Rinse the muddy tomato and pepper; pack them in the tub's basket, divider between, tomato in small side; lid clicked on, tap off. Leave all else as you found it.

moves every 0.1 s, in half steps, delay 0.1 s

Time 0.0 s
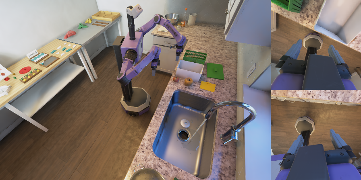C550 R530704469500600500478500402094e464685433 L601724543500600500478500402094e552643606

hold
L506492526
L516478566500500500460
L527466602500500500460
L530458624500500500463
L529458625e490478593
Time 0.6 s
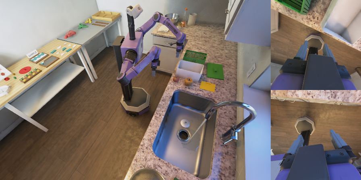C550 R530705469500600500478500402094e463686433 L604721554500600500478500402054e551640612

L528460621
L523468595
L515480562
L508490531
hold
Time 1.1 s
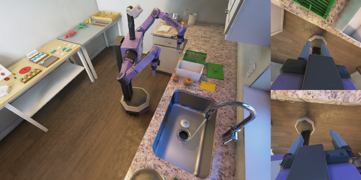C550 R530704469500600500478500402094e464686433 L608714574500600500478500402040e549637628

hold
L500500500
hold
hold
B501500498
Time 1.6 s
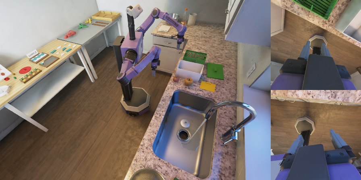C550 R530704469500600500478500402094e464686433 L609714575500600500478500402040e549636629

B504500488
B510500470
R501500498 L501500496 B517499452
R502502494 L502502492500502500500 B522499440
B523499438
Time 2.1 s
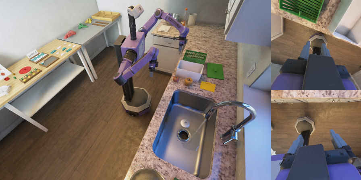C550 R524704463500600500469500405094e457686432 L613714560500600500469500405040e556636622

B520499443
L498498501500500500500 B515499456
L497496505 B509500475
hold
R500498506 L500498508
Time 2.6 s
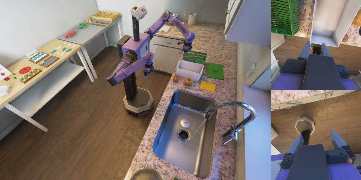C550 R515705452500600500455500411094e442686434 L618714535500600500454500411040e573637603

hold
L501500502
hold
hold
hold
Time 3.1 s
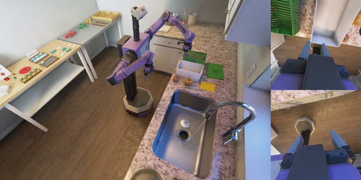C550 R516705453500600500455500411094e442686434 L618714536500600500454500411040e573637603

hold
L520504540
L541510579
L559514613
L563516622e516516581
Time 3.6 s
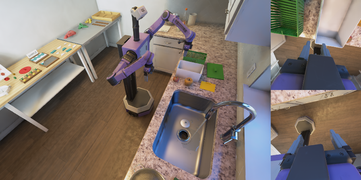C550 R516705453500600500455500411094e442686434 L622715543500600500454500411040e574637607

L565514624e514520580
L563514622e513524576
L562514618e511524569
L557514608
L541510579
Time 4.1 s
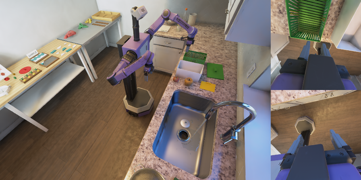C550 R516704453500600500455500411094e442686434 L635718569500600500454500411040e576640623

L525506548
hold
hold
hold
hold
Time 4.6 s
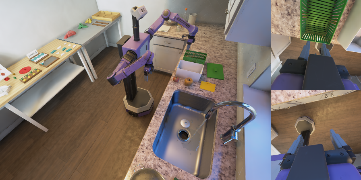C550 R516705453500600500455500411094e442686434 L639719577500600500454500411040e577643629

hold
hold
L500532500
L500562500
L500582500
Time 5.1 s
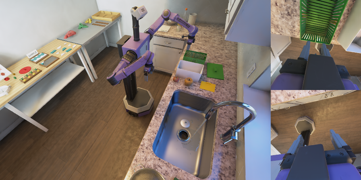C550 R516704453500600500455500411094e442686434 L639721577500600500455500411040e577643629

L500580500
L500570500e521526499
L499560502
L498544501
L500528500
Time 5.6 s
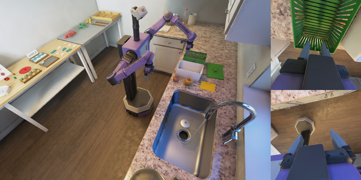C550 R516704453500600500455500411094e442686434 L639736577500600500454500411040e581648628

hold
hold
hold
L499500502500500500460
hold
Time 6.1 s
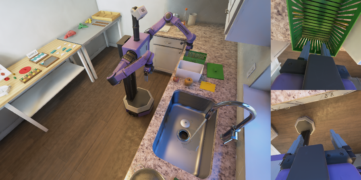C550 R516704453500600500455500411094e442686434 L639739577500600500454500411040e582649627

hold
L500500500
hold
hold
L500460500
